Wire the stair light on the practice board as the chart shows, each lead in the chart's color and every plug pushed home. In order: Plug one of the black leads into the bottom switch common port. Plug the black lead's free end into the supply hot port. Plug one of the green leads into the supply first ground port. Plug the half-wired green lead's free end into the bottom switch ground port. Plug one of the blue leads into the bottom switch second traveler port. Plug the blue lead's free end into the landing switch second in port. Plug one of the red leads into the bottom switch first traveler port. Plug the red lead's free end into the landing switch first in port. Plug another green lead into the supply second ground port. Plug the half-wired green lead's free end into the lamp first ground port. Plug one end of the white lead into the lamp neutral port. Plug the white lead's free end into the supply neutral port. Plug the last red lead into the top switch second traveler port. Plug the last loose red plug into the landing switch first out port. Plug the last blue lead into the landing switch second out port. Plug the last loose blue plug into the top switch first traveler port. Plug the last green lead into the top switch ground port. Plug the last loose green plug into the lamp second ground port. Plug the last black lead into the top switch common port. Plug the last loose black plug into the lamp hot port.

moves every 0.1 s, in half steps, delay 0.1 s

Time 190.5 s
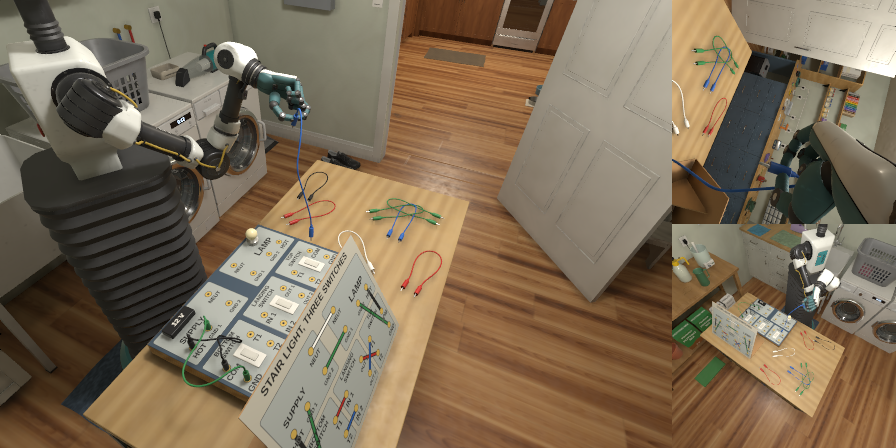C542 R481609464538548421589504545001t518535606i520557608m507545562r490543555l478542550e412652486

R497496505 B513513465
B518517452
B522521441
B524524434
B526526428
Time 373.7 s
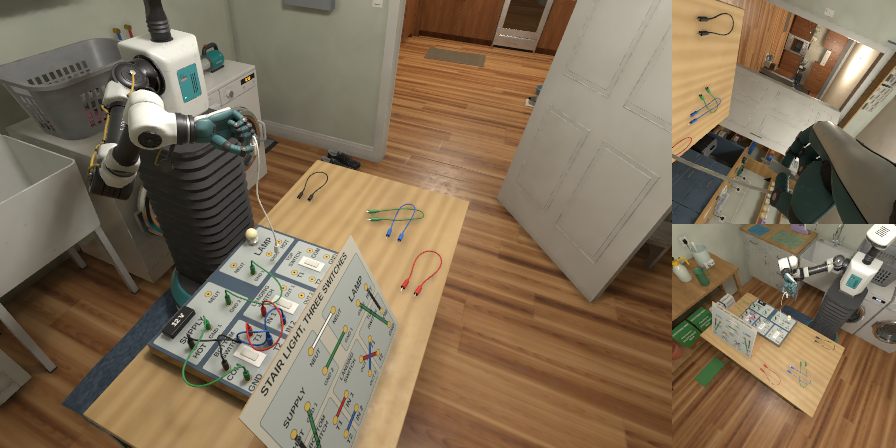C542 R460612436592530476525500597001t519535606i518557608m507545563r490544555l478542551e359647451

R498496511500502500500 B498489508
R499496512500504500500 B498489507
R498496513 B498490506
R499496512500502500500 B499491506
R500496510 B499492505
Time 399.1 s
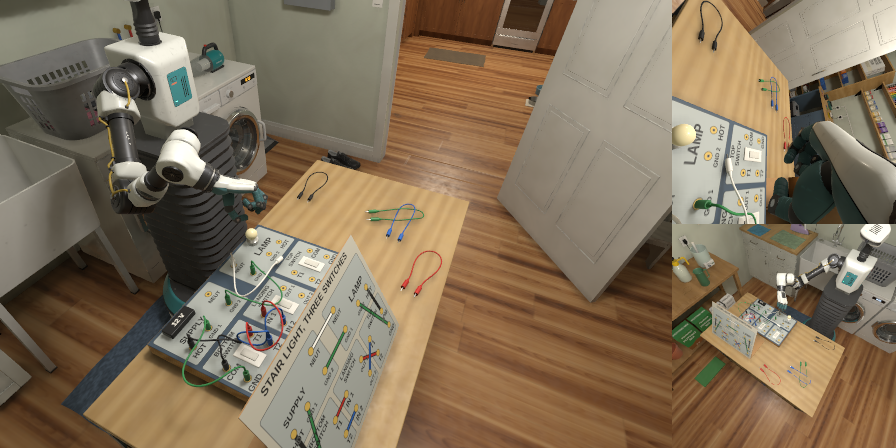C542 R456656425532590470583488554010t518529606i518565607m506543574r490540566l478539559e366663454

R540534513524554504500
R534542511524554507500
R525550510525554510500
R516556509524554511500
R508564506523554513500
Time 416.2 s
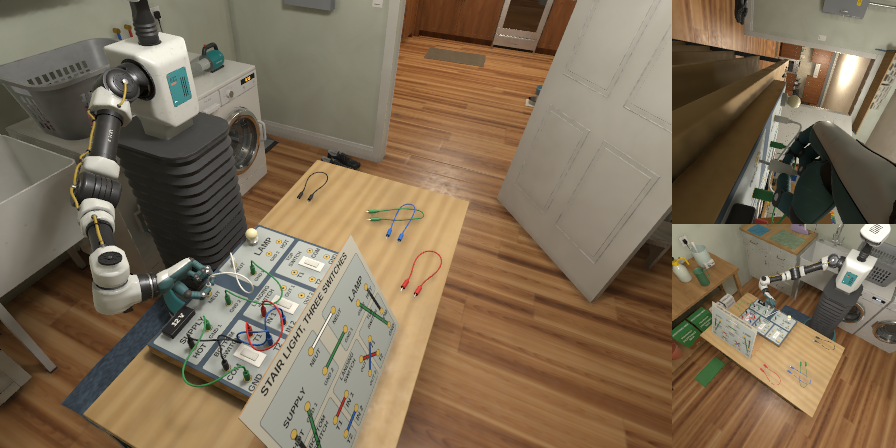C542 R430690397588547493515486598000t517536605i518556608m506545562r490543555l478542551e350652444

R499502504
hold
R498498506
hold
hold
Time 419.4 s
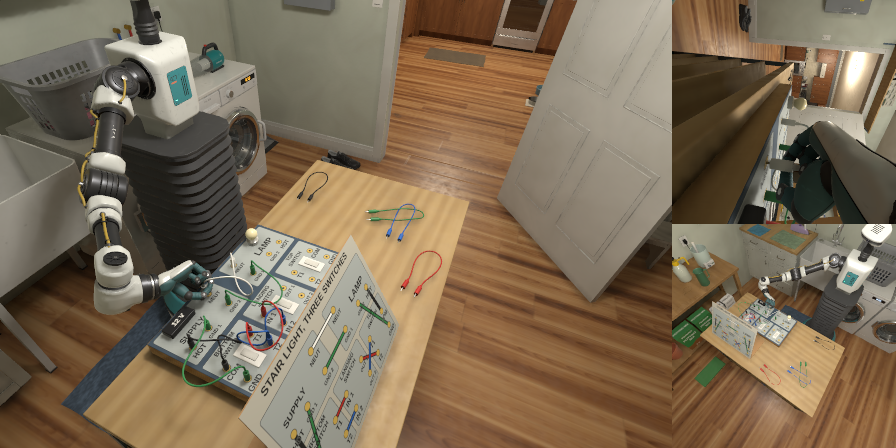C542 R429693397584555493516488598000t515542605i519551608m506546560r490543555l478542551e355651444

R494496501t503498498i500503497m500498506r500498506l501498505
Rt502489501i498511500m500498509r500497507l501497506
Rt502488501i498512500m500498513r500499508l501499507
Rt501490502i499509499m500499512r500500506
Rt500496500m500500509r500500503
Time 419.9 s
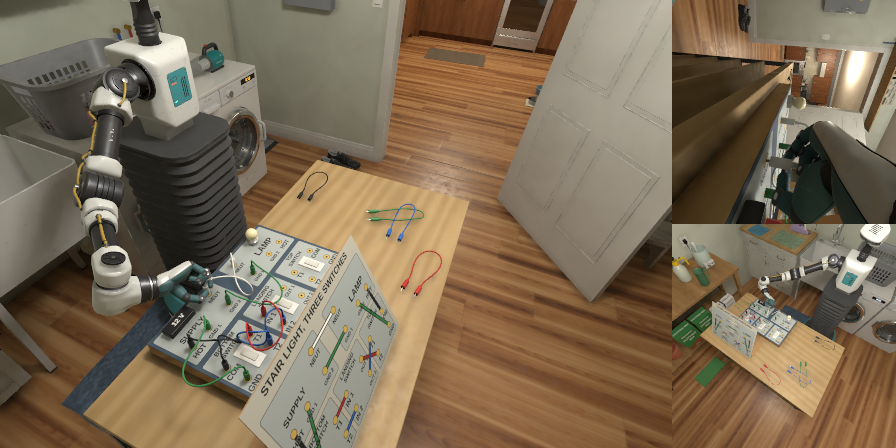C542 R428693396583555493516487598004t517534606i518562609m507544568r490540563l479539557e352652444

Rt500499500m499501506r500500501l500500501
R498498506i500499499m499502505
R494496508t500501500i500498499
R490494510i500497499
R490492510i500497499
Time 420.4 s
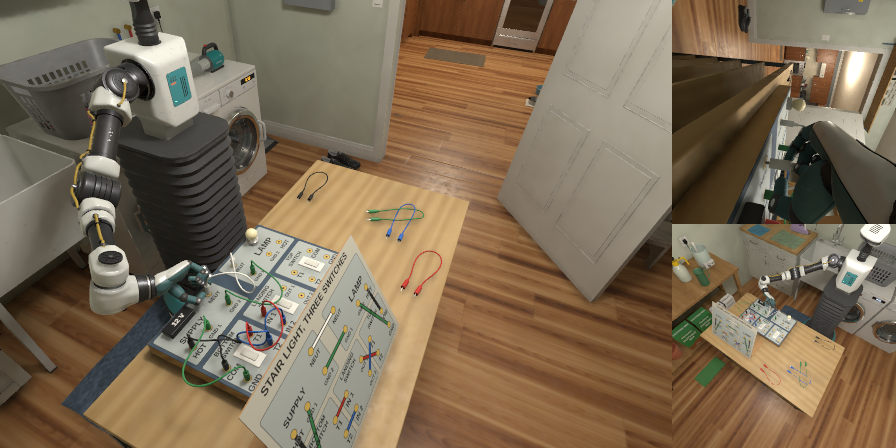C542 R427693396583555493516487598010t518530606i517567608m506543576r490540566l479539559e350652444

R494492508i500497500
Rm500500499
Ri500499501m500500498
hold
Rt500504500i501495500m500499497
R501494506
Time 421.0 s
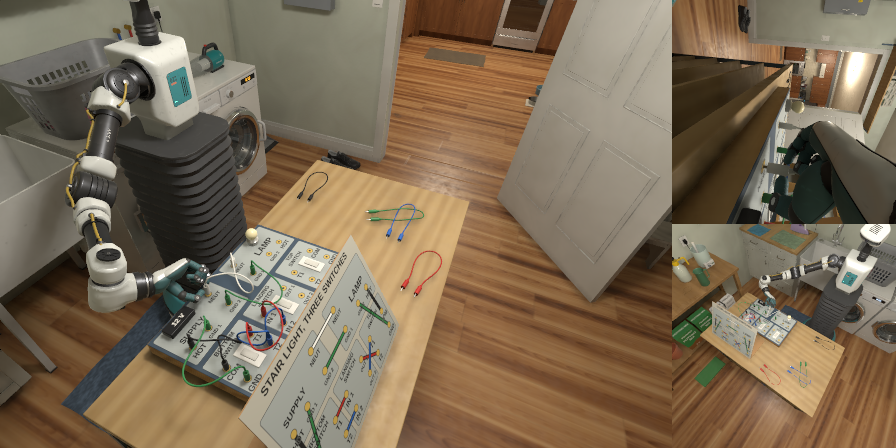C542 R426692397584555493516487598008t518531606i518564608m506544576r490540566l479539559e347652444

R505494506i501495500
Rt500502500i500495500
R501496506t500498500i499500500
Rt501505497i501493496m500500499r500500499l500500499
Rt502513492i503487491m500500497r500500497l500500497
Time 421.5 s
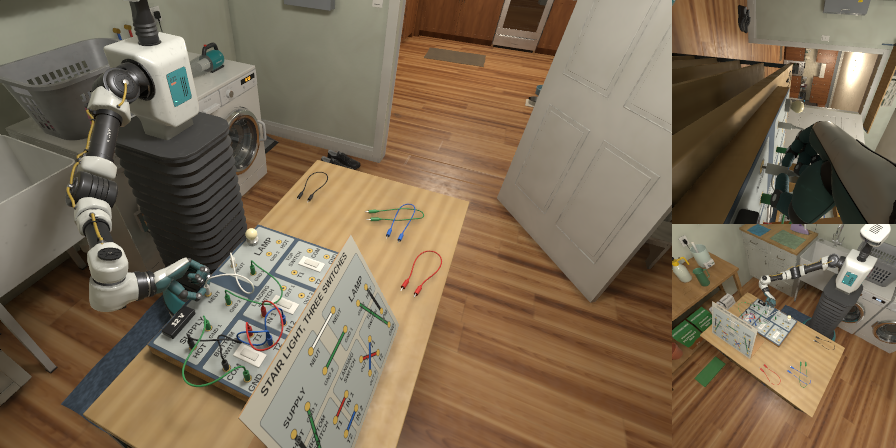C542 R427692397584555494516487598001t518534606i518558608m506543574r490540566l479539559e347652444

Rt502518489i504483488l501500497
Rm500500497r500500497
Rt502520488i504481488m500500497r500500497l501501498
Rm500500497l500500498
R498500506m500500497r500500497l500500498
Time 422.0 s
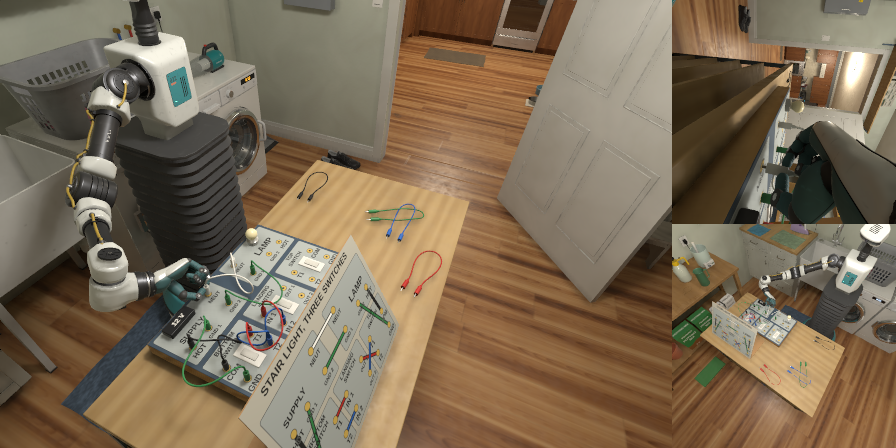C542 R427692397584555493516487598001t518535606i518558608m506543570r490540562l479539556e347652444

R497508508i504481487m500500497r500500497l500500498
R498514506
R499518504i504481486m500500497r500501498l500501498
R499520504
R498524503
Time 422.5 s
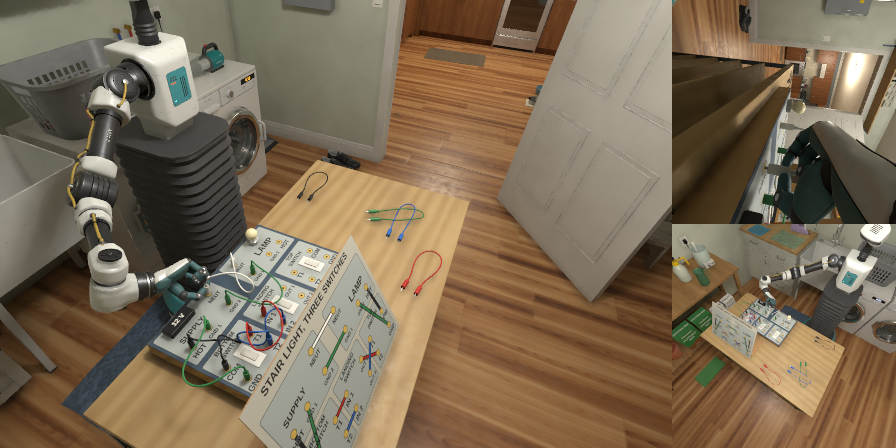C542 R427693398584554493516488598000t516536605i518558609m506543565r490540558l479540553e348653444

R501522503t506518490m500501499r499501499l500501499
R501514503
hold
Ri505480485m500501499r500501499
hold
hold
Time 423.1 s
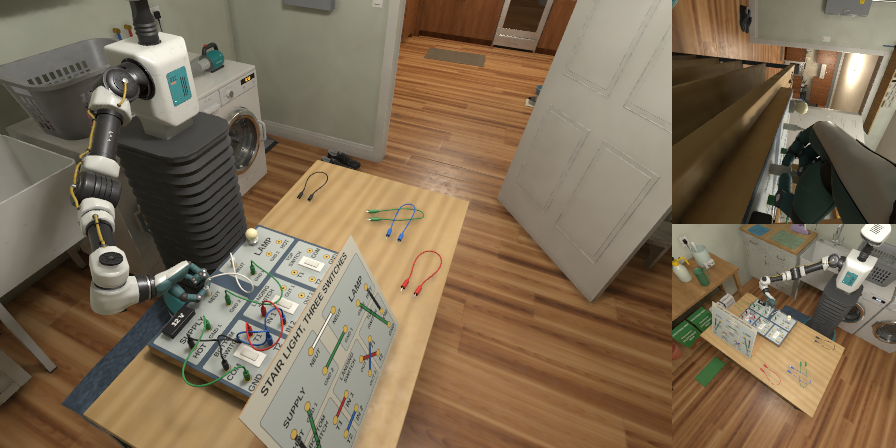C542 R426694397584554493516488598000t515536605i518558609m506545563r490542556l478541551e350653444

R499504504
R499498504
R501494503
R501492503
R499492504
hold
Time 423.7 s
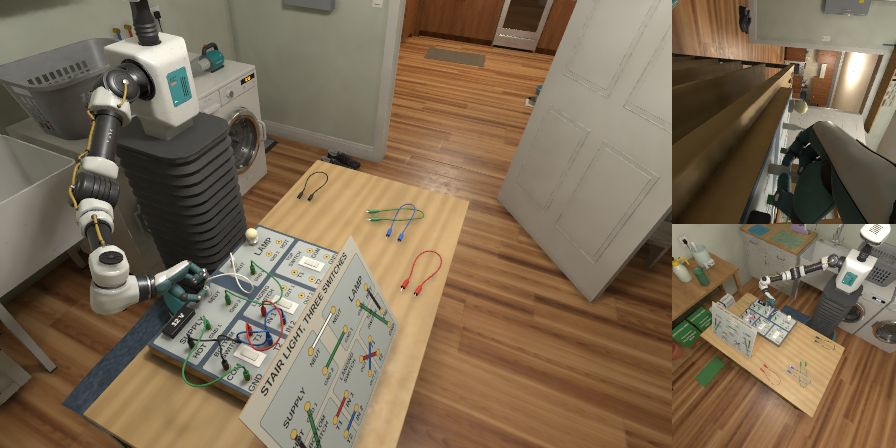C542 R427694397583555494516487598000t516536605i518557609m506545562r490542556l478541551e348653444

hold
R499494504
hold
Rt502510495i502489493
Rt499500500i500499500
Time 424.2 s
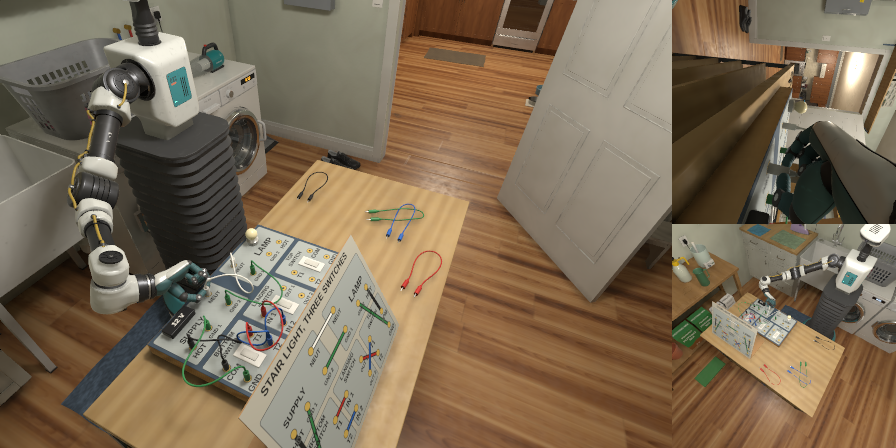C542 R427694397584555493516488598001t516535606i518557609m506545562r490542556l478541551e348653444

Rt500498500i500502500
Rt500496500i500504500
Rt500493500i499508499m500499503r500499502l500499501
Rt501494501i499508499m500499507r500499504l500499504
Rt501498500i499504499m500499508l500499503
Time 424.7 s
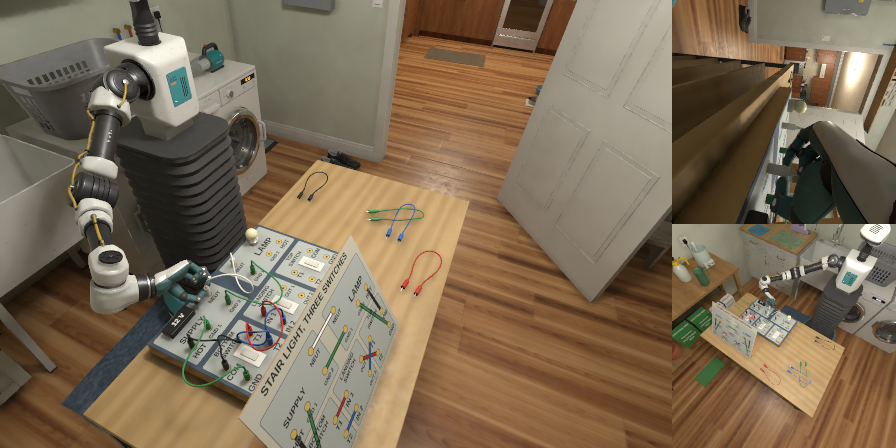C542 R427694397584555493516487598009t516530606i518563608m506544564r490542557l478541552e348653444

Rt501501500i500500499m500499507r500499506l501499505
Ri500498500m500500505l501499504
Rr500499505l501499504
Rr500500502l500500502
Rm500500501r500500502
R492492504l500500501
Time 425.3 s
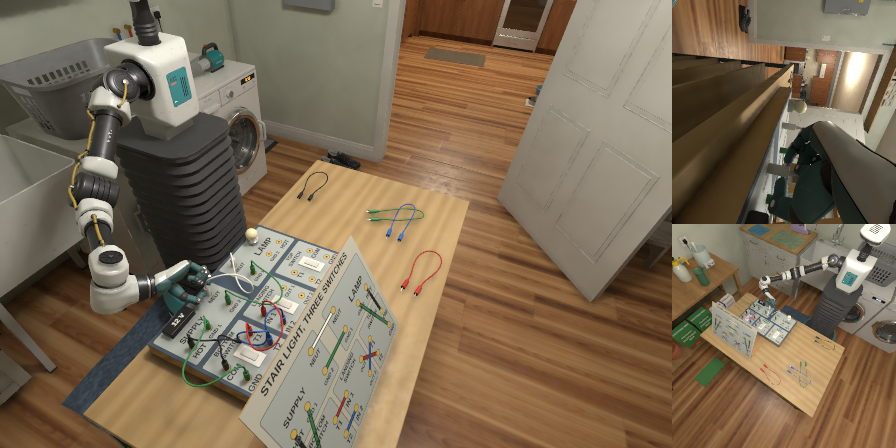C542 R427694397584555493516487598010t517529606i518565608m506543573r490540565l479539559e348653444

R484486506
R472474505
R467458506
R467440506
R471424507
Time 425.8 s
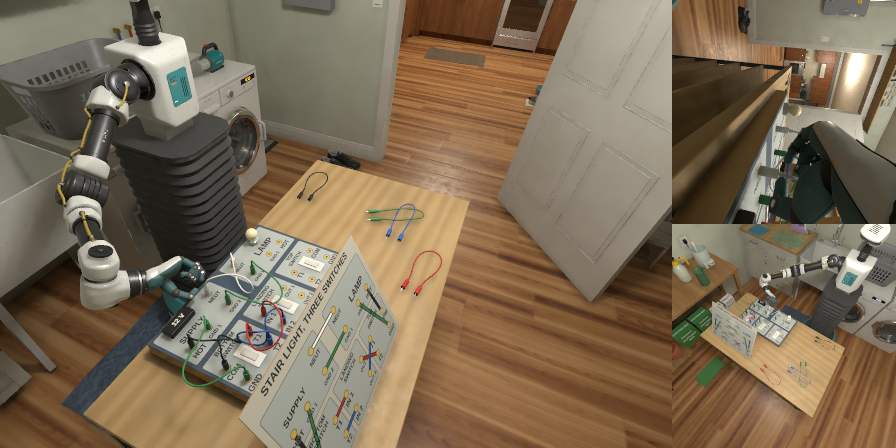C542 R422689398583555493516487598009t517530606i518565608m506543574r490540566l479539560e340651443

R481410506501500503500
R492396504501500506500
R501390503500504514500
R506394499497510525500
R513410495496520534500
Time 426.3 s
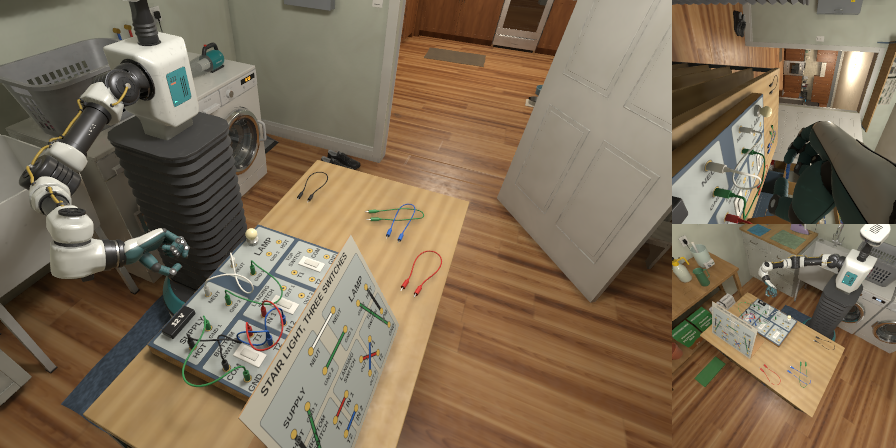C542 R418665398580560492518488598009t517530606i518565608m506543574r490540566l479539560e329637440

R520436492494530537500
R525466488491538535500
R527496485487544533500
R523516484488550528500
R511526488489552524500
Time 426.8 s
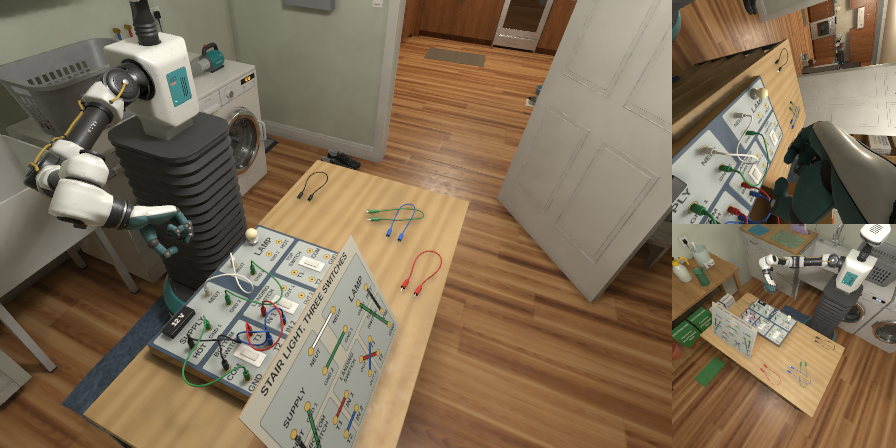C542 R422653394552580468546505588009t517530606i518565608m506543574r490540566l479539560e335637439

R499526494489548519500
R491520499492538512500
R492512502495524507500
R496504502498510503500
hold
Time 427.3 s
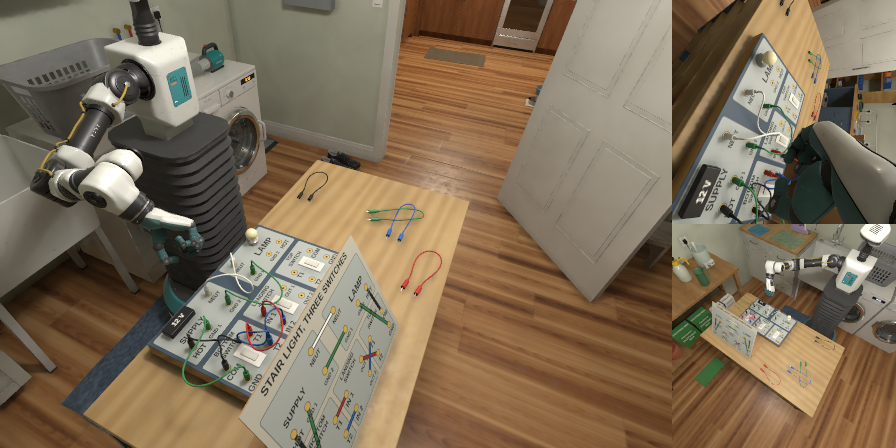C542 R421659390523582448574520564009t517530606i518565608m506543574r490540566l479539560e334642440

hold
hold
hold
hold
B502500506
B505501516
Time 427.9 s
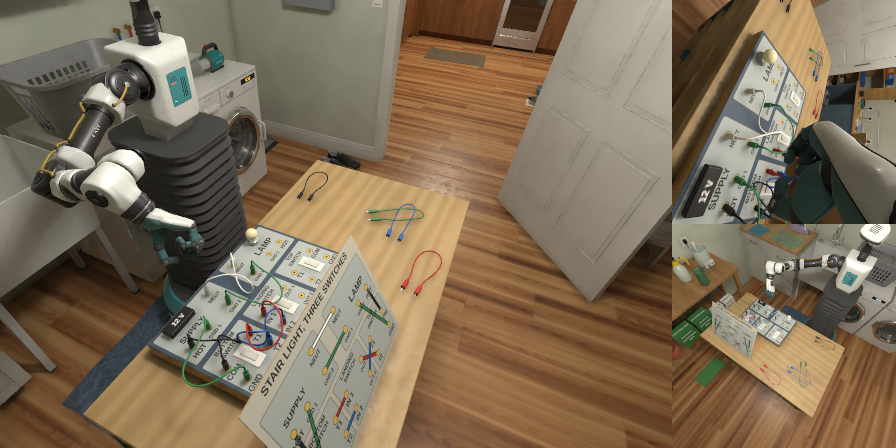C542 R421660390522582448574521564009t517530606i518565608m506543574r490540566l479539560e334642440

B509502528
B513503540
R506498502 B516503550
B519504559
B522505565
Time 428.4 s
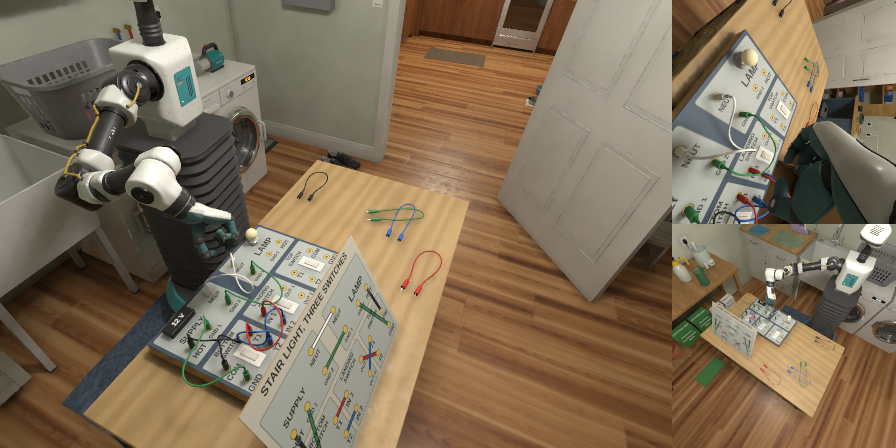C542 R446660398529582451566520572009t517530606i518565608m506543574r490540566l479539560e354642437

B523505571
B524505576
B525506578
B525506577
B525506577
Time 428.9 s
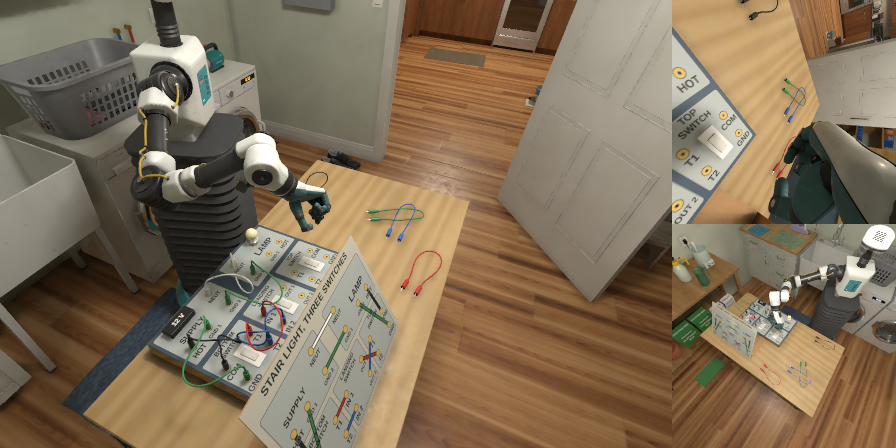C542 R500660425541582460544521587009t517530606i518565608m506543574r490540566l479539560e400642438

B524505573
B522505567
B519504562
B516504552
B514503542
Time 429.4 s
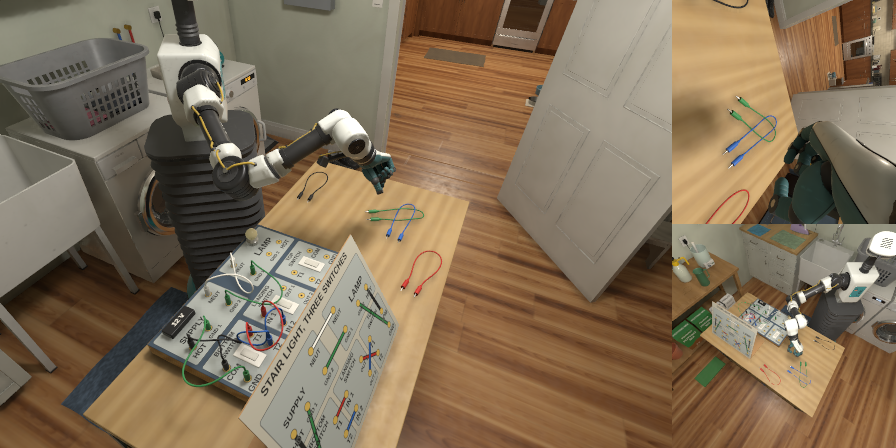C542 R544660465550582472520521596009t517530606i518565608m506543574r490540566l479539560e444642451

B511502532
B506501521
hold
hold
hold
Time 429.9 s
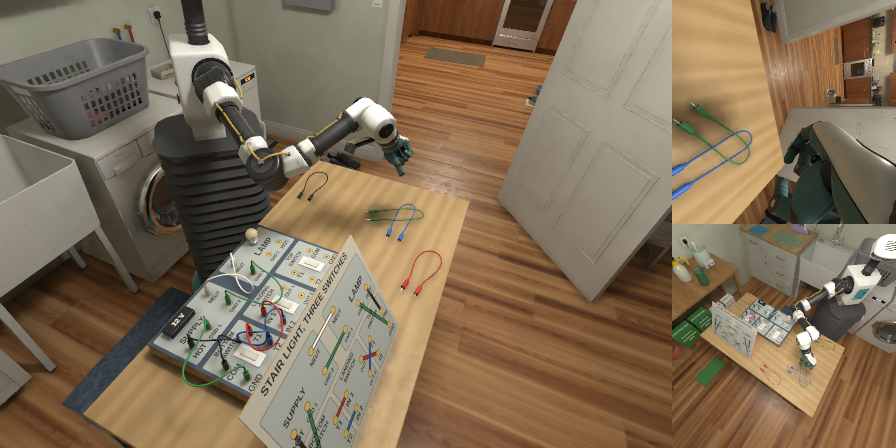C542 R558660484552582477509521597009t517530606i518565608m506543574r490540566l479539560e459642459

hold
hold
hold
hold
hold
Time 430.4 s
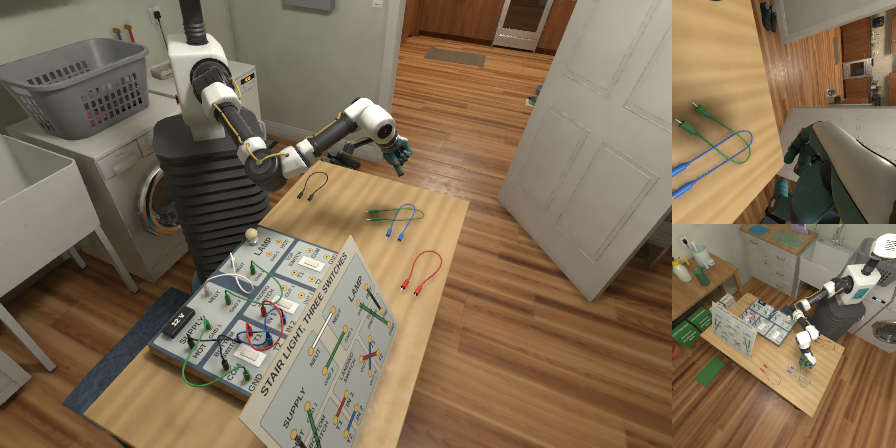C542 R557660484552582478509521597009t517530606i518565608m506543574r490540566l479539560e459642460

hold
R505502486500512500500
R513510467502526501500
R519522448503542502500
R524528434503554502500
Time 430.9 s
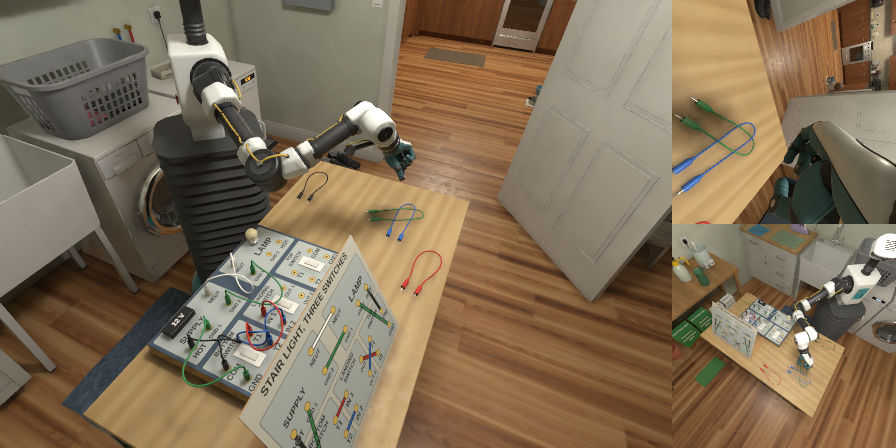C542 R559662478549583472522520596009t517530606i518565608m506543574r490540566l479539560e459643460

R524532427503560502500
R518534425502562501500
R512536426502562501500
R508536425501560498500
R502536426498560496500
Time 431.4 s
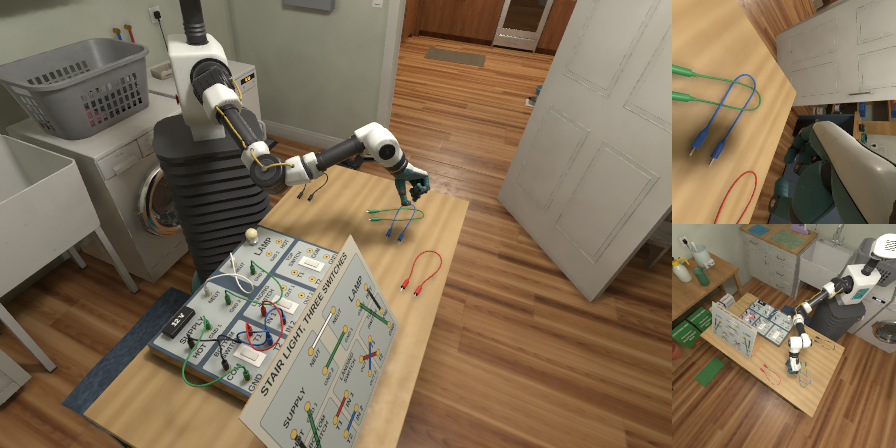C542 R564672458525585454569518571009t517530606i518565608m506543574r490540566l479539560e461648464

R497540430496560495500
R493542429496562495500
R488542433496560492500
R484544435491560489500
R479546439488558489500
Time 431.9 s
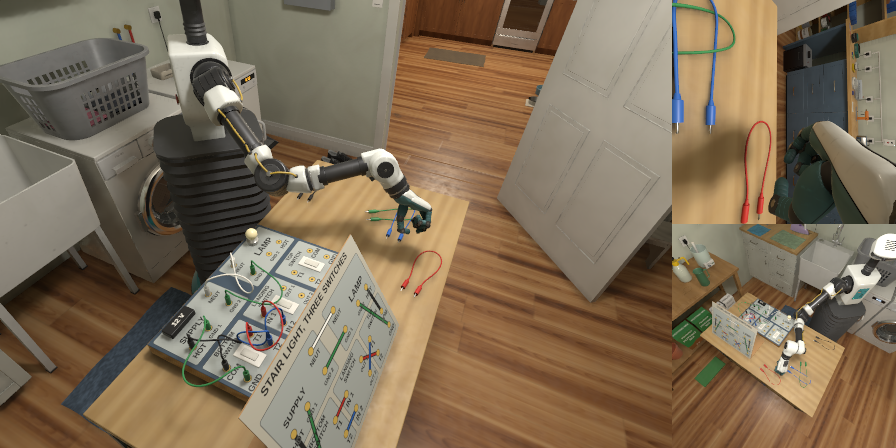C542 R562684438501584445596514523009t517530606i518565608m506543574r490540566l479539560e462655469

R475548444485556487500
R475548451481554485500
R477554463483544486500
R483556476488530489500
R488546489492516494500
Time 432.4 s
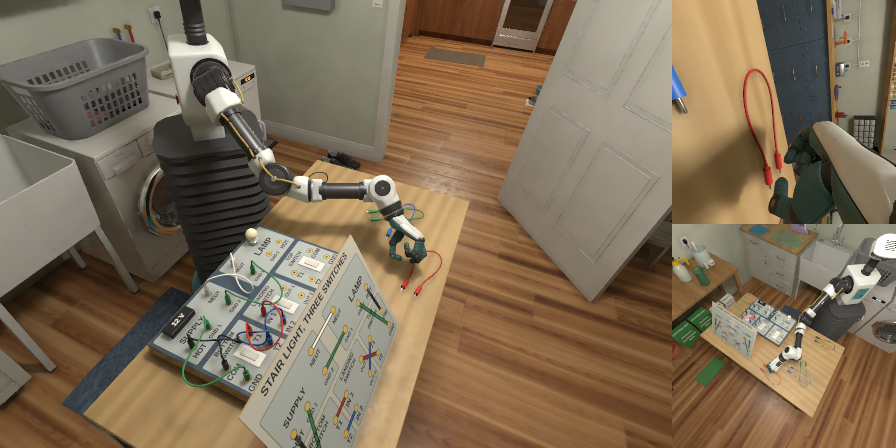C542 R556698424483578439597502476009t517530606i518565608m506543574r490540566l479539560e463663477

R492534497
R496514502
R496502502
hold
R497496501
hold
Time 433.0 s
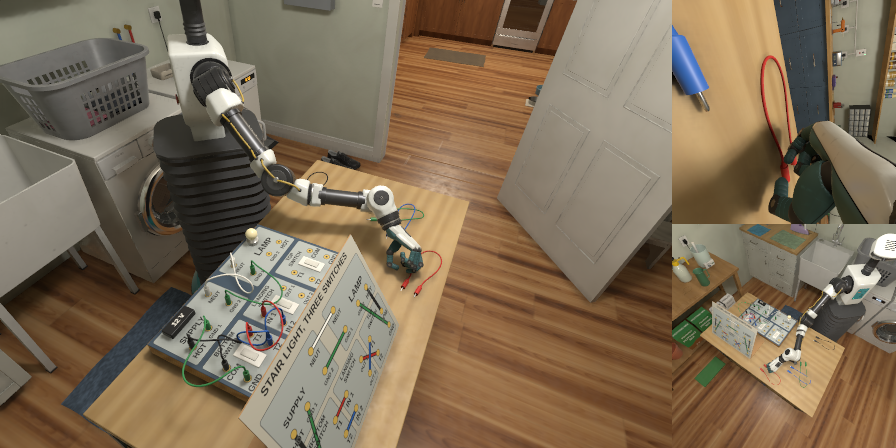C542 R555705423482576438596500472009t517530606i518565608m506543574r490540566l479539560e463665480

hold
R500494478
R504496459
R504500459
R500506471498498499500
R499512484
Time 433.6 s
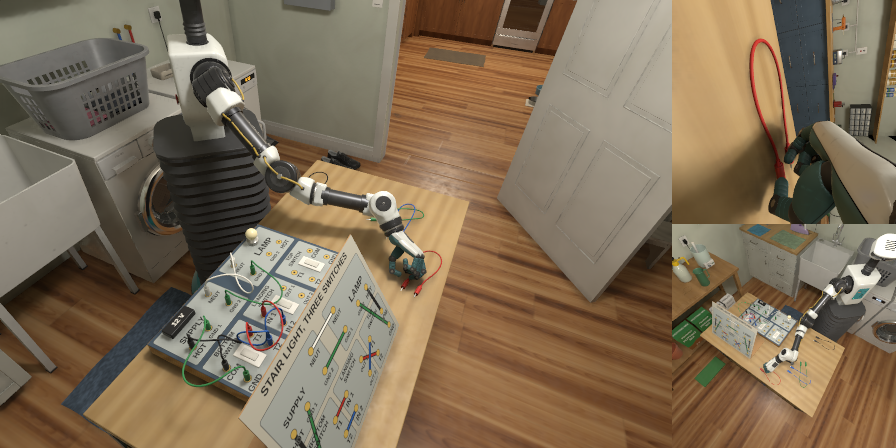C542 R556705417481577438596501472009t517530606i518565608m506543574r490540566l479539560e467662481

R498516496
R496510502
hold
hold
Rt500505500i500495500
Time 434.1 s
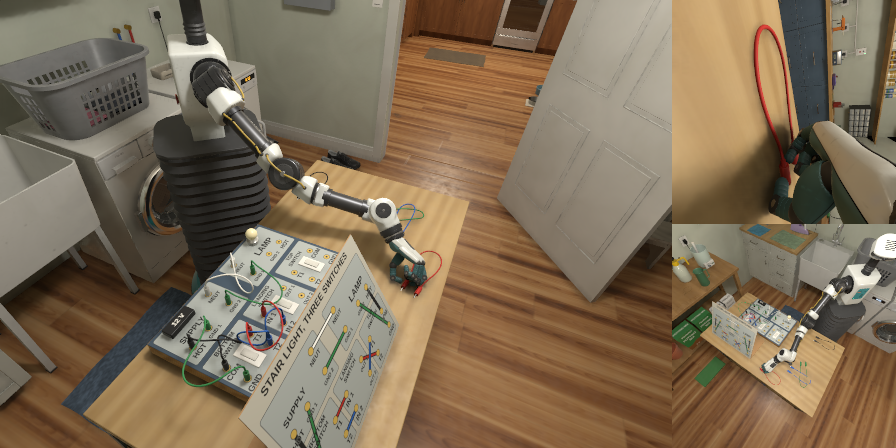C542 R557708414482576438596500472009t517530606i518565608m506543574r490540566l479539560e469661483

hold
hold
Ri500495500
hold
Ri500499500
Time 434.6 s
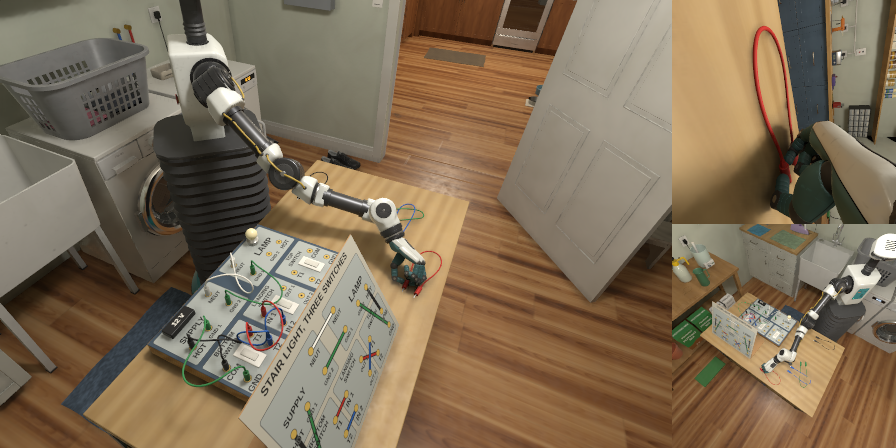C542 R557708414483576438596499472003t517534606i518561608m506543574r490540566l479539560e469661483

Rt501505497i501494497m500500499r500500498l500500499
Rt502512493i503488493m500500497r500500497l501500497
Rt503516490i504483490r500500497
Ri503484491m500500497r500500497l501501497
Rt502517490i502483490m500500497r500500497l501500497
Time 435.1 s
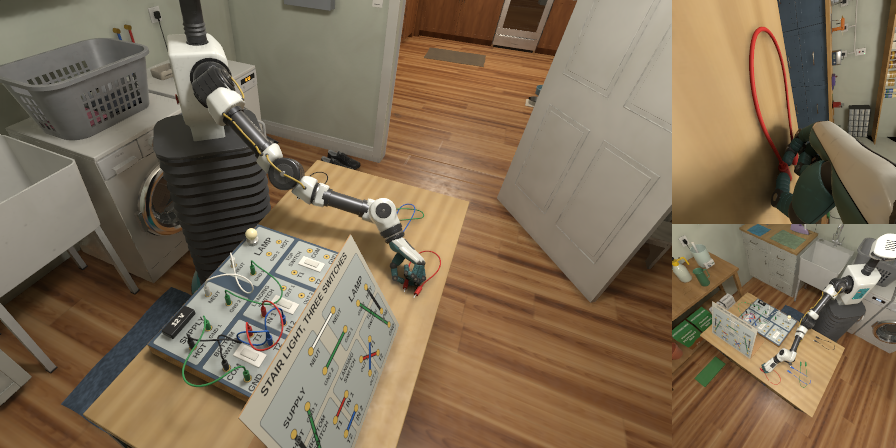C542 R557708414483576438596499472001t518535606i519559607m506543571r490540564l479539557e469661483

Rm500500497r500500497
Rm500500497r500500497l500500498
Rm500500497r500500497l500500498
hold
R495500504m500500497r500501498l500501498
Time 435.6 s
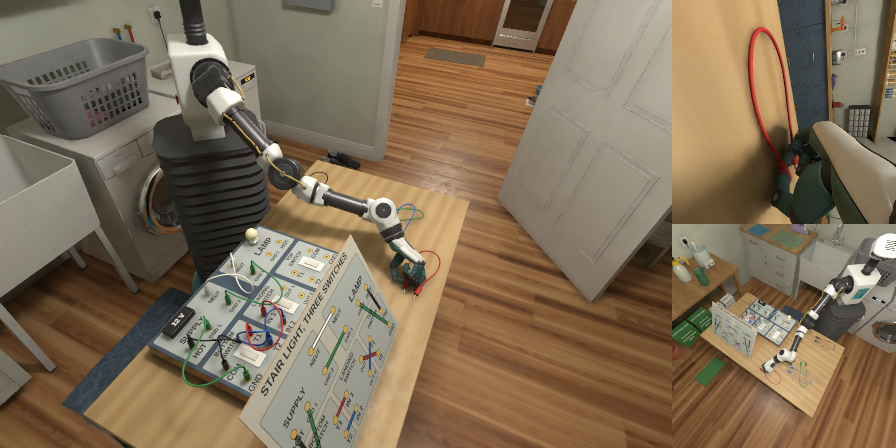C542 R557708414483576438596499472001t517535606i520559607m506543566r490540559l479539553e469661483

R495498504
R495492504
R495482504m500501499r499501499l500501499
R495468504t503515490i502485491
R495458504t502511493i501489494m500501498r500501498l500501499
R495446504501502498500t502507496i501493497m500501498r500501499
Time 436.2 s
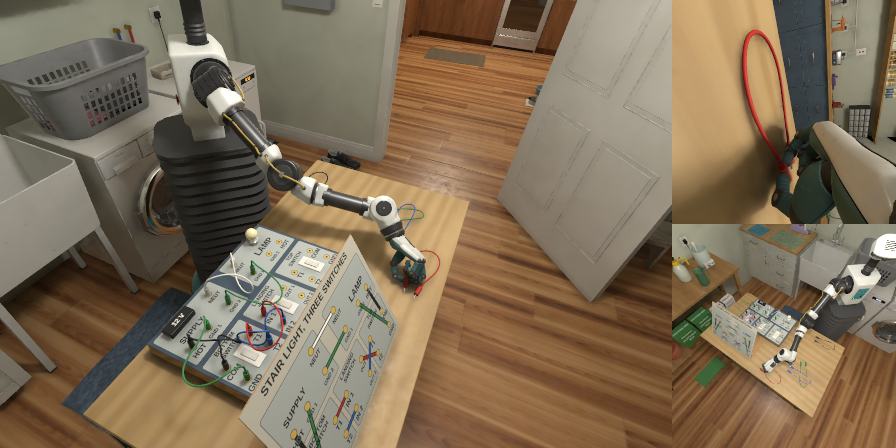C542 R557706414482576438596500473001t517535606i519558607m506544563r490541557l478541551e468661481

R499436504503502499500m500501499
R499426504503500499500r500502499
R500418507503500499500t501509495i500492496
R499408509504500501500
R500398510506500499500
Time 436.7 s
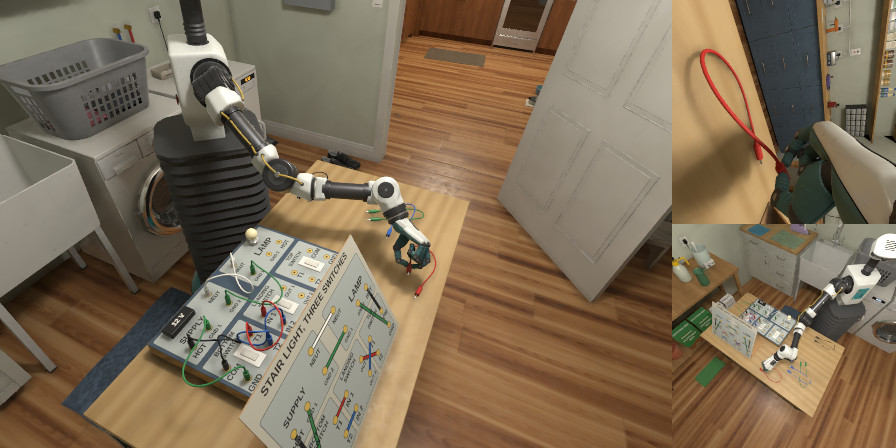C542 R557689415483577439596500472002t518535606i519558608m506545562r490543555l478542551e466658476

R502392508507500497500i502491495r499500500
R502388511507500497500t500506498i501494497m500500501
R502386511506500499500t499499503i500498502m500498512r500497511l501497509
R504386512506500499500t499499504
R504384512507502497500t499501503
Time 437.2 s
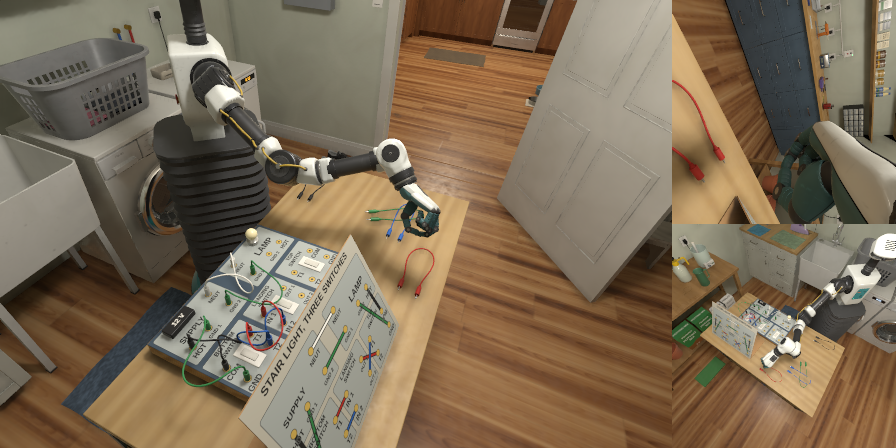C542 R559661418484581443596500472000t518541604i519552606m506544565r490542558l479541553e471648473

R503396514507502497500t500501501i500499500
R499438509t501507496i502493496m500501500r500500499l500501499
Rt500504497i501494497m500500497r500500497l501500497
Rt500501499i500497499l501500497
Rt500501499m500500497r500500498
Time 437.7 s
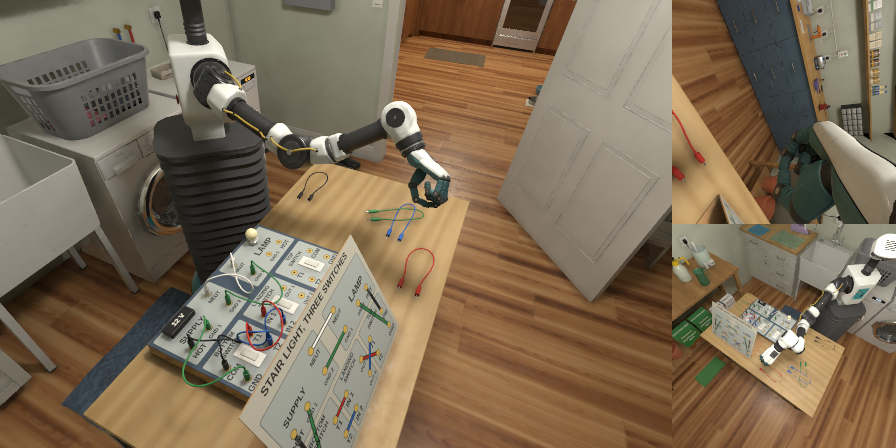C542 R560642420484583447596500472000t518541606i521552608m506544573r490540565l479539558e479638478

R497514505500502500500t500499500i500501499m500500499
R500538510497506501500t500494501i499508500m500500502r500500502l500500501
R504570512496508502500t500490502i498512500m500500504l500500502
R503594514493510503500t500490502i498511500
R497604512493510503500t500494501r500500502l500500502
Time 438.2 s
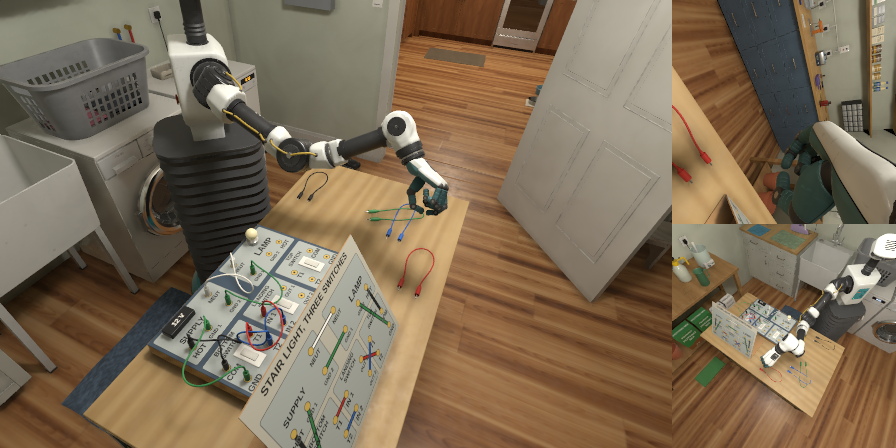C542 R560651421482582446595500468001t517535607i519559608m506543572r490540564l479539558e478642479

R492606512493510503500t500498499
R485604511494508501500
R479604513494508501500
R476600510494506501500
R474596509494504501500
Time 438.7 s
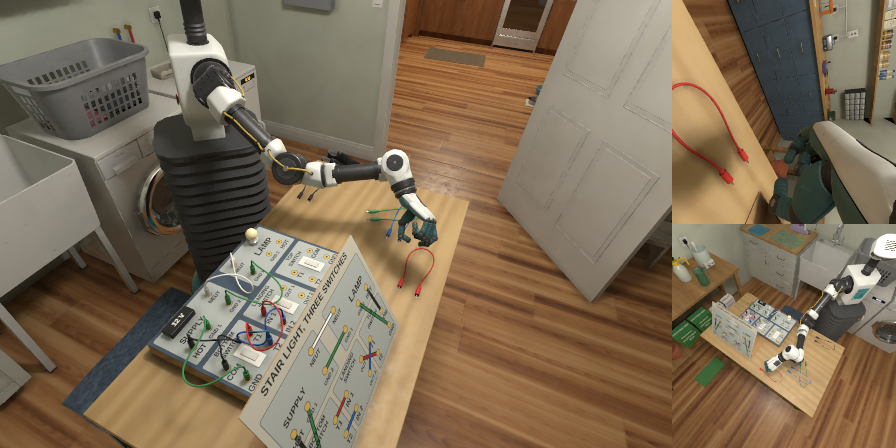C542 R558680424475579444592500460009t517530607i518565608m506543574r490540566l479539559e472656481

R477588509496504502500
R481576506496502502500
R489554505
R493536503
R496516502
